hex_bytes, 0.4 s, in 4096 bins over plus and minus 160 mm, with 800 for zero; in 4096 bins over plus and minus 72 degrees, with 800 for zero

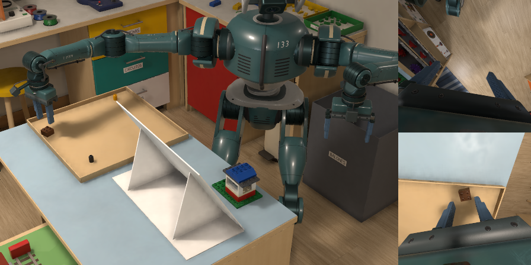R -528 1006 1608, 1 100 0, -81 1 59, 46. L 445 948 1403, 0 100 0, 98 0 -18, 110. Base. Camera 1079, 0 55 83, 100 0 0

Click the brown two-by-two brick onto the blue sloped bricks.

8008098BA800800800951800800800800800800000800800800
